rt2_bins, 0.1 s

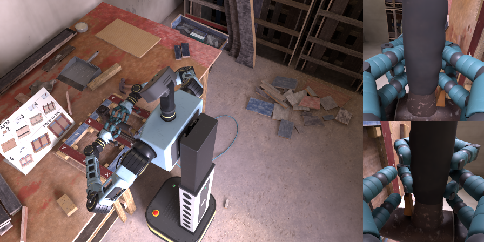R 419 -4 1008, 0 98 -19, 0 19 98, 58, tips 19 -37 131, 19 37 131, -19 37 131, -19 -37 131. L 402 3 1014, 2 -100 1, -5 -1 -100, 33, tips 18 25 130, 19 -25 130, -19 -24 130, -19 22 130. Base. Camera -424 648 2382, 31 -50 -81, -85 -52 -1

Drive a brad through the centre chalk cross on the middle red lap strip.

0 128 129 128 128 128 128 121 128 128 128 128 128 128 128 128 128 128 128 128 128 128 128 128 128 128 212 128 128 128 128 128 128 128 128 127 128 128 129 128 128 128
